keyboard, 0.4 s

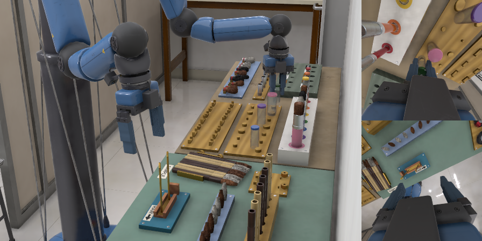R -92 505 1087, 10 99 -7, -56 0 -83, 94. L 312 632 1725, 0 100 -1, -100 0 -7, 22. Base. Camera 704, -1 39 92, 100 2 0

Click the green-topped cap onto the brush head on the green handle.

L> d3 r84 s8 k8 q11 l1 x21
